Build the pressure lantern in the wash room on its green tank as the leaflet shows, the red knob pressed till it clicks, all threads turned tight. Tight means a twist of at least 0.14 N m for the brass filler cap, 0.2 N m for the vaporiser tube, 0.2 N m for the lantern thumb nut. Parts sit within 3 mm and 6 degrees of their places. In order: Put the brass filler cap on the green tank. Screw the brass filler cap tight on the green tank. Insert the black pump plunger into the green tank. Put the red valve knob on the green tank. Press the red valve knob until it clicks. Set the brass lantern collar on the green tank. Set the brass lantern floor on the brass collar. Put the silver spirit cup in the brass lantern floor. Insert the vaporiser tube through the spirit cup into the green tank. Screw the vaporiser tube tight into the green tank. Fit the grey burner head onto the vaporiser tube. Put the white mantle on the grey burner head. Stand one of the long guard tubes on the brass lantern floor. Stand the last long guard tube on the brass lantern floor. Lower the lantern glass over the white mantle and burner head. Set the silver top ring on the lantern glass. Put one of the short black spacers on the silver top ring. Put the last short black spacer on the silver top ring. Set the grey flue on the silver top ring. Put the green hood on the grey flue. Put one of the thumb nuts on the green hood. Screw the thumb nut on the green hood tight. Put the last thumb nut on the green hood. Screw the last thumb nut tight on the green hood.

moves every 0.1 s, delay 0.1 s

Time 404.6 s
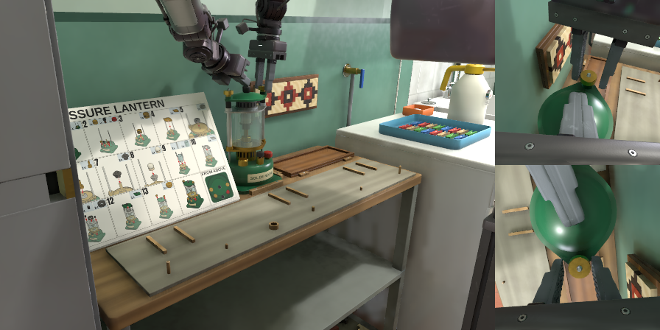C519 R510542533491599492434500576032e587439521 L499536525551549570581500441000e471476402

hold
R502500500500513500500e501515508
R503500498500532499500e507520514
R503500499500546500500
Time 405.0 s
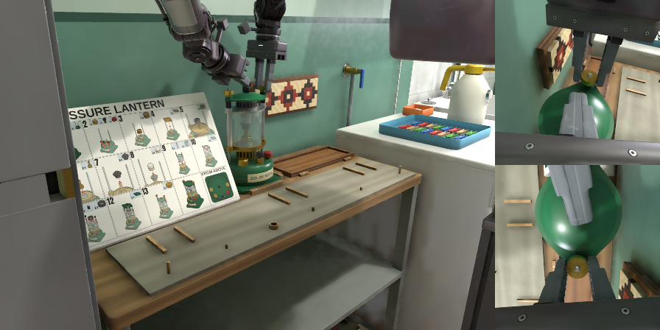C519 R510542533491599492434500576025e587443523 L499536525551549570581500441000e471476402

R503500499500554500500
R503500499500557499500
R503500500499558499500
R503500500499557500500e494510499
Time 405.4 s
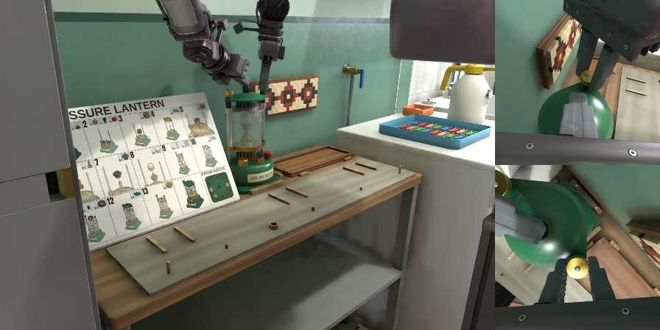C519 R510542534488599501509500600024e590449528 L499536525551549570581500441000e471476402

R503500500500556500500
R503500500500556500500e487509493
R503500500500557500500e484504489
R504500500500558500500e481499485
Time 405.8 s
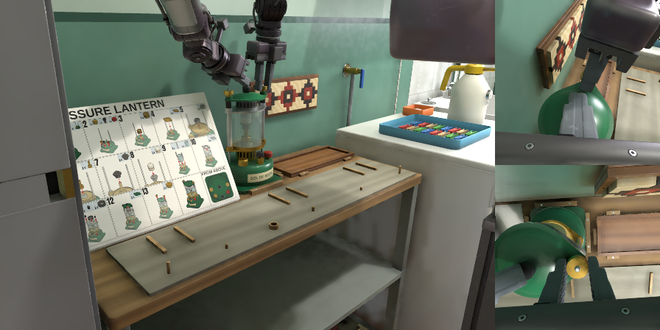C519 R510542534493599510582500558024e588453527 L499536525551549570581500441000e471476402

R504500500500558499500e480495481
R504500500500557499500e479498480
R505500500500557499500e480502481
R505500500500558499500e481504481
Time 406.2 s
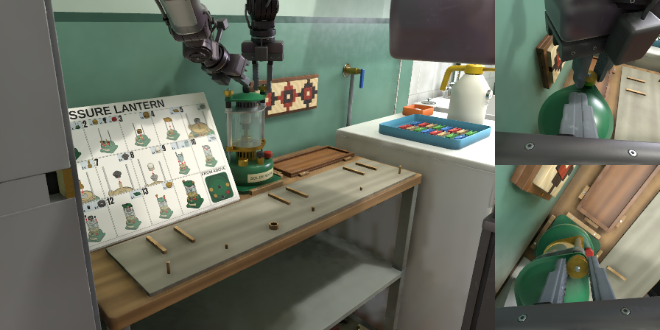C519 R510542534503599512597500474024e581451520 L499536525551549570581500441000e471476402

R505500500500558499500e482507482
R505500500500557499500e483509483
R505500499500557499500e486508485
R505500499500558499500e489508488
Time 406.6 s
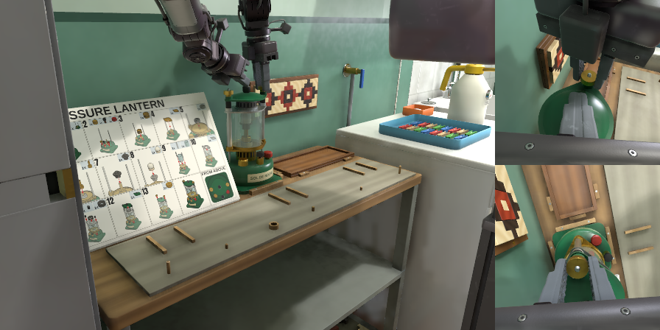C519 R510542534511599505541500409024e575452514 L499536525551549570581500441000e471476402

R505500499500557499500e492506491
R505500499500552499500e495505495
R505500499500544499510e498508500
R505500499500528499508e498505499
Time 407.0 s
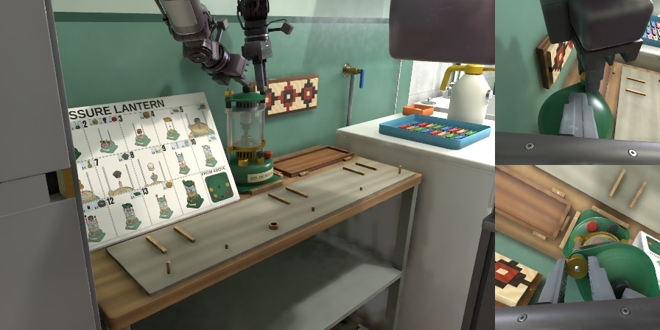C519 R510542533511599496462500408024e573453512 L499536525551549570581500441000e471476402

R505500499500512500500
hold
hold
hold
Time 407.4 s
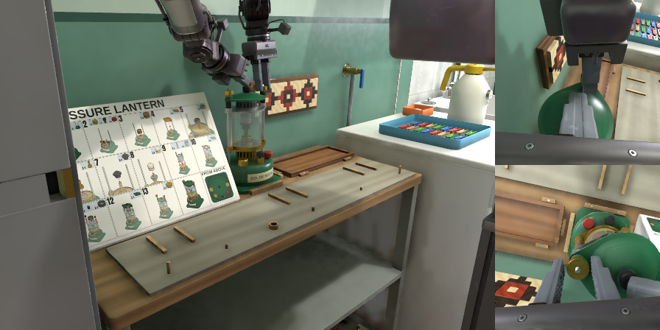C519 R511542533510599494445500416032e574454514 L499536525551549570581500441000e471476402

hold
hold
hold
hold
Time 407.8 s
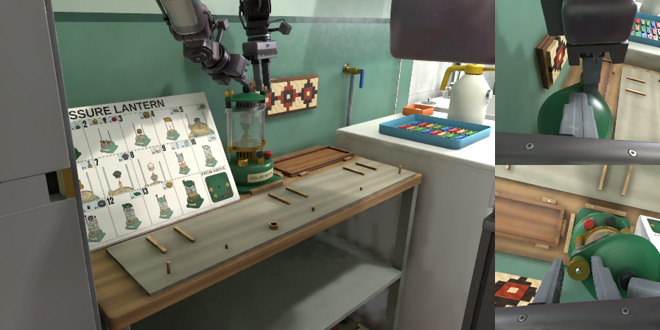C519 R511542533510599494446500416032e574454513 L499536525551549570581500441000e471476402

R503499499500483500500
R503499500500465500500
R502499500500453500500
R502500500500446500500
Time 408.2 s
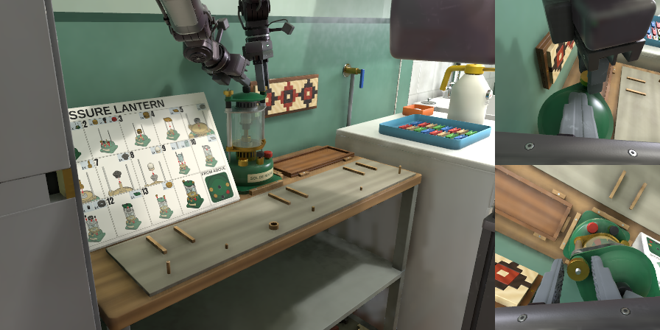C519 R511542534512599498478500402032e573452512 L499536525551549570581500441000e471476402

R502500500500444500500e500493497
R503499501500443500500e504498504
R502500501499443500500e507498507
R502500501499443500500e508498509
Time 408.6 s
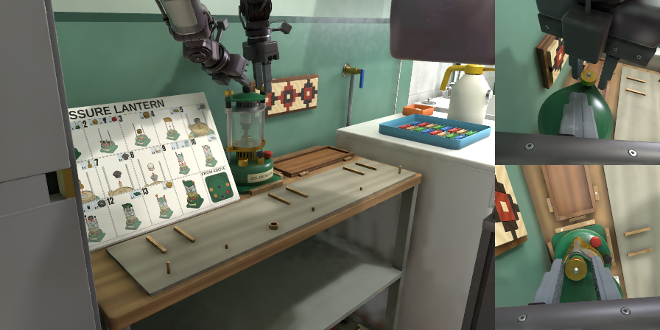C519 R511542534510599508561500421032e574448512 L499536525551549570581500441000e471476402

R501499500500443501500e511497512
R501499500500443501500e512497512
R501499500500443500500e511496510
R501500500500443500500e511496509
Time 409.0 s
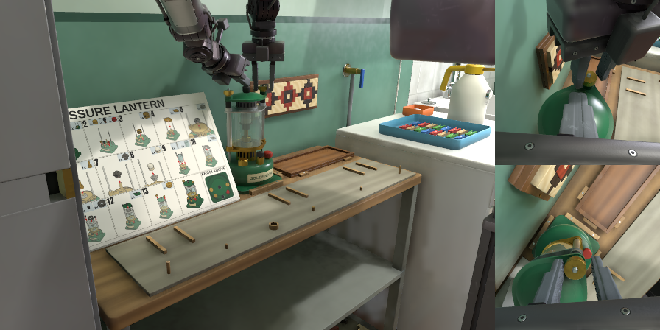C519 R511542534500599512600500496032e580445517 L499536525551549570581500441000e471476402

R501500500500443501500e511498510
R501499499500443501500
R500499499500443501500
R501500499500443500500
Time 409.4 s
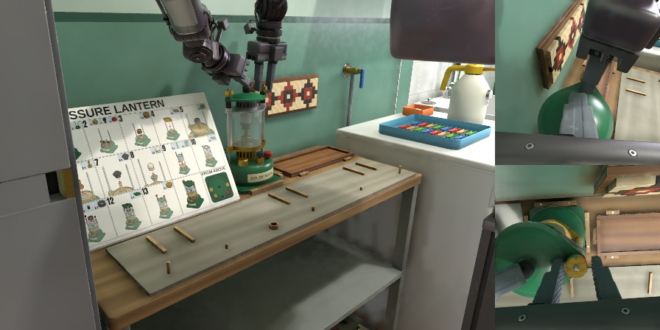C519 R510542534491599508567500575032e586442521 L499536525551549570581500441000e471476402

R501499499500444500500
R501499499500445500500
R502499499500446500500e497500498
R502499500499446500500e496506500
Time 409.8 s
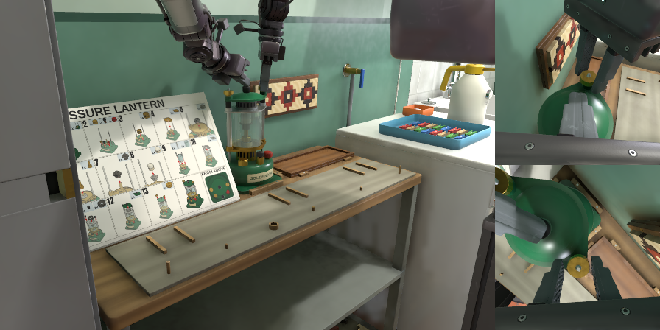C519 R510542533488599500498500600032e587437520 L499536525551549570581500441000e471476402

R502500500499450500500e495510501
R502500499500457501481e494512501
R502500499500472501500e495511501
hold
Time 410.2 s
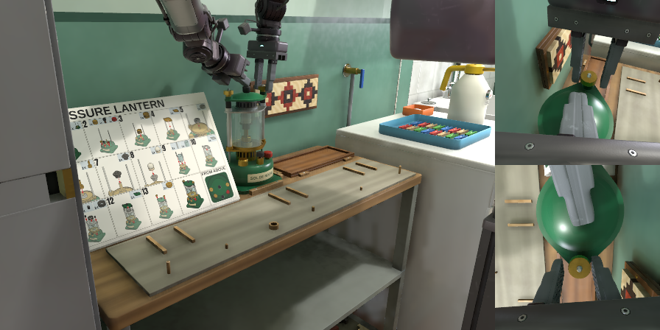C519 R510542533492599491426500568032e586440521 L499536525551549570581500441000e471476402

R501499500500515500500e502515509
R501499500500539500500
R503500499499552500500
R503500499499556500500
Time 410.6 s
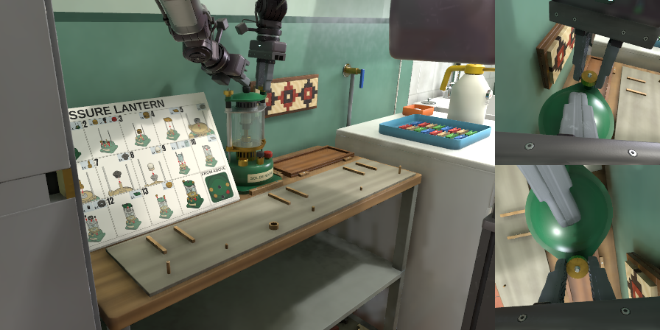C519 R510542533490599494444499583025e588444524 L499536525551549570581500441000e471476402

R503500500499558499500
R503500500499558499500
R503500500499558500500
R503500500500558500500
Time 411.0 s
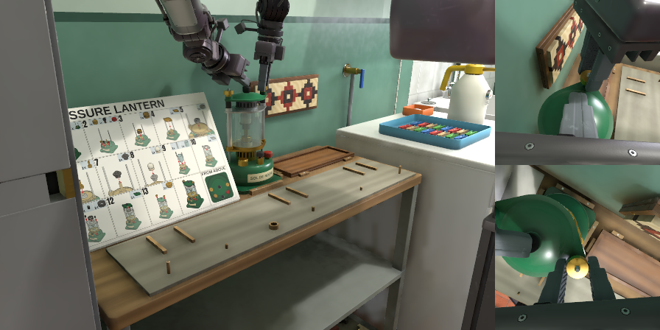C519 R510542534488599505537500593025e590450528 L499536525551549570581500441000e471476402

R503500500500558500500e486509492
R504500500499557500500e482501487
R504500500499558500500e481497484
R504500500500558500500e480497482
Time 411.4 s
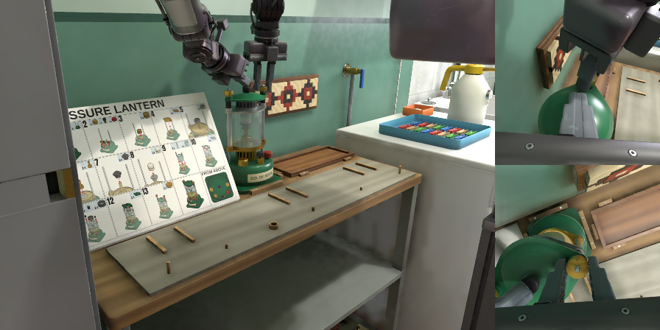C519 R510542534496599512595500530025e586453525 L499536525551549570581500441000e471476402

R504500500500558499500e479499480
R505500500500558499500e480501480
R505500500500558499500e481505481
R505500500500558499500e482508482
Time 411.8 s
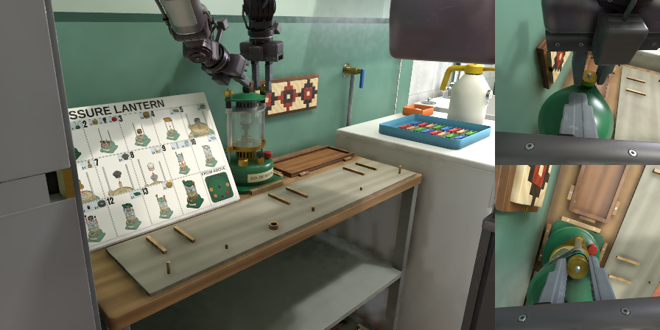C519 R510542534506599510584501446025e578451518 L499536525551549570581500441000e471476402

R505500499500558499500e483510483
R505500499500558499500e486509485
R505500499500556499500e490507489
R505500499500553499500e493507493
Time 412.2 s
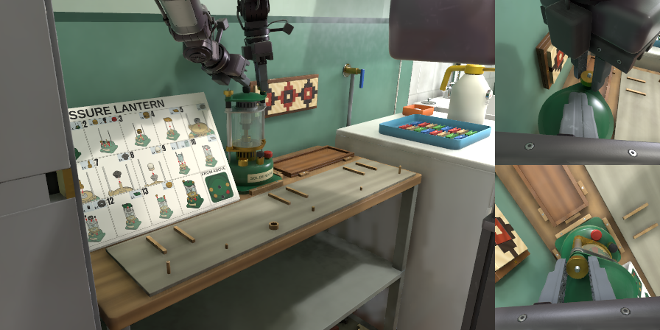C519 R510542534512599502512500401025e573453513 L499536525551549570581500441000e471476402

R505500499500536499500e496505496
R504499499500516500500
hold
hold
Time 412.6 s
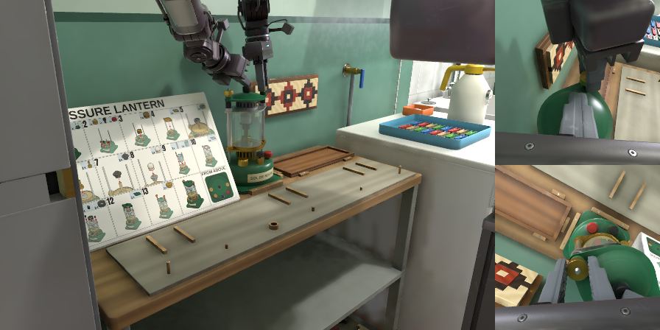C519 R511542533512599496469500405024e573454512 L499536525551549570581500441000e471476402

R502499500500507500500
R502499500500513500500
R503500500500510500500
hold
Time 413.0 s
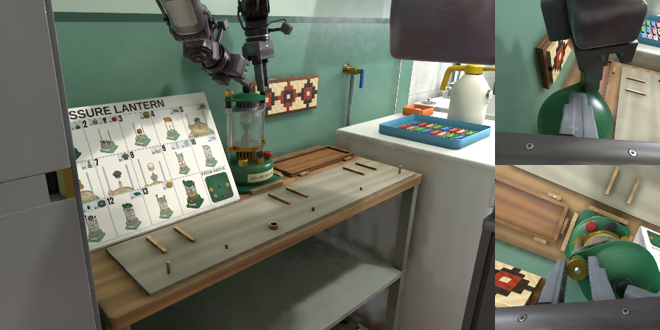C519 R511542533511599495459500409024e572455512 L499536525551549570581500441000e471476402

hold
R503500500500501500510
hold
R503499500
hold
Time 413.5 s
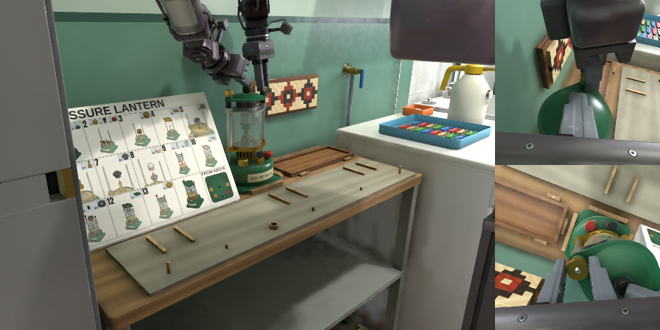C519 R511542533511599495458500409033e572455512 L499536525551549570581500441000e471476402

hold
hold
L501502498
L501497498
R503498499 L500491497
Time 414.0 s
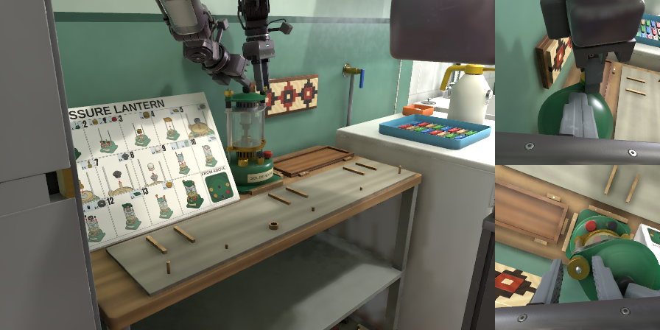C519 R511542534511599495457500410034e572455512 L499536525551549570581500441000e471476402

R503491499e499492496 L495485491
R506484498e502485498 L490483481500500501540
R517481494e514480510 L487485471500500500540
R531482489500501500536e529479524 L488488462500500500540
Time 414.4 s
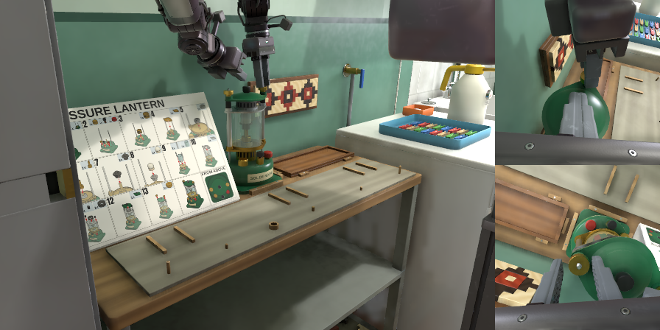C519 R511540534511599495457500410034e574450512 L497532522551550570581500441000e470473397

R545485486e542483533 L495491454500500500540
R555488484e549483532 L504492447500500500540
R560490481e550477522 L508492443500501500540
R561491479e549479516 L507493440500501500540
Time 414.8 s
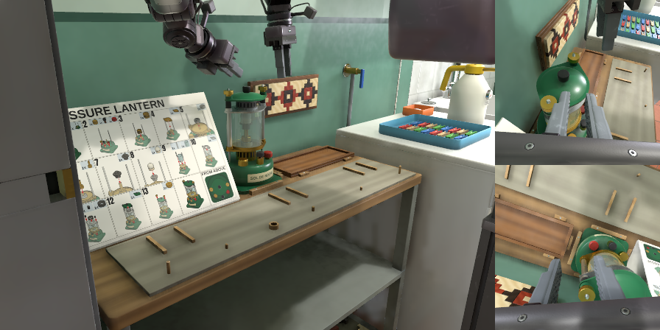C519 R528532528511599495456501410045e593441526 L493527501550550570581500442025e472470377

R558492480e547488514 L506494441500500500531
R553493482e543494511 L506494448
R540495488 L505496462
R526497493 L503497477
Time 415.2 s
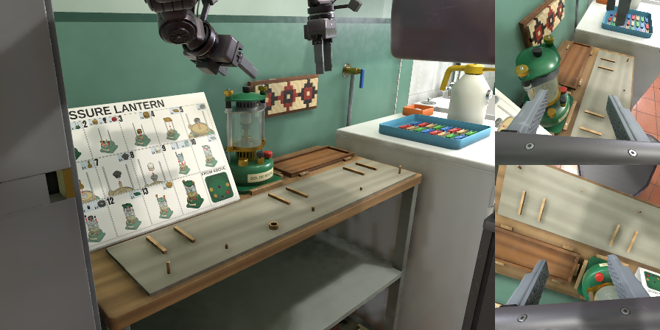C519 R553528519511599495456500410070e616434532 L495524476550550571581501442070e482469354

R512499497 L501499490
hold
R501500500
hold
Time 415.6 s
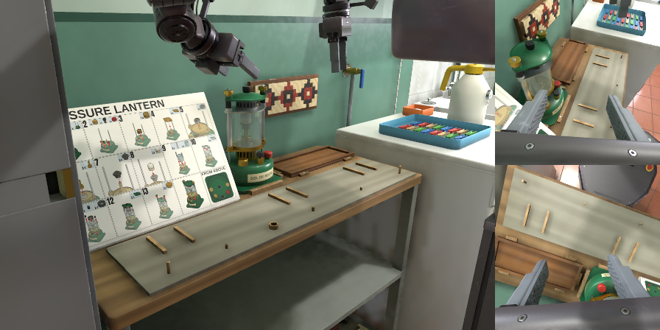C519 R559527517511599495456500410070e621434533 L496523469551550570581500442070e486469348

hold
hold
hold
hold
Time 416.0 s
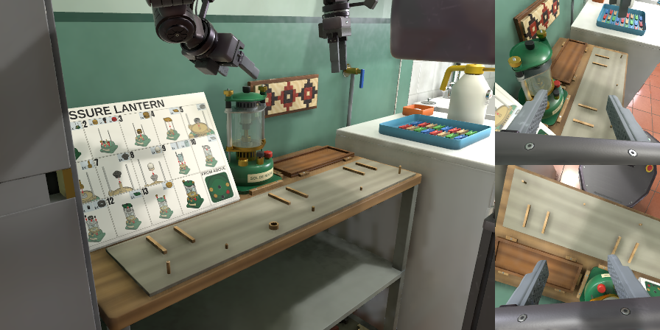C519 R560527517511599495456500410070e621434533 L496523469551550570581500441070e486469348

hold
hold
hold
hold
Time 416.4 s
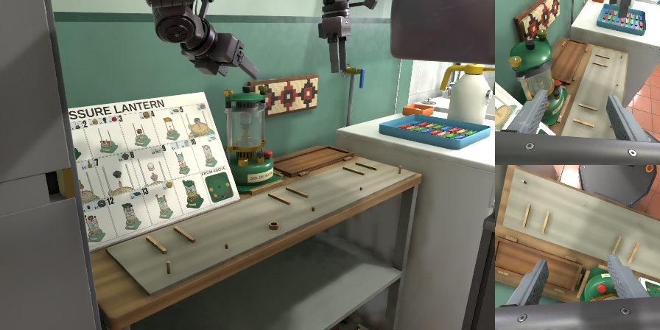C519 R559527517511599495456500410070e621434533 L496523469551550570581500441070e486469348

hold
R502500500
hold
hold
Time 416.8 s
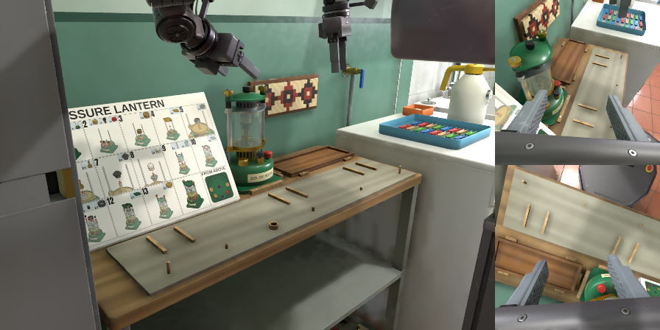C519 R560527517511599495456500410070e621434533 L496523469551550570581500441070e486469348

hold
hold
hold
hold
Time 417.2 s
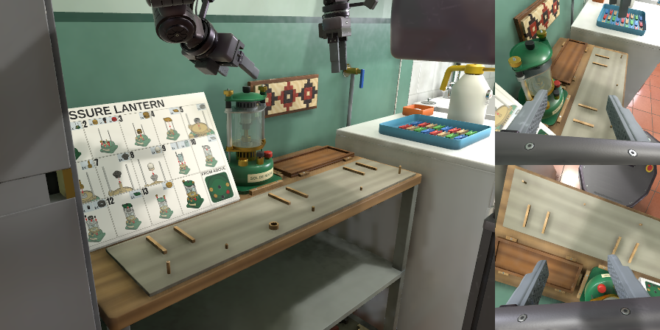C519 R560527517511599495456500410070e621434533 L496523469551550570581500441070e486469348

done
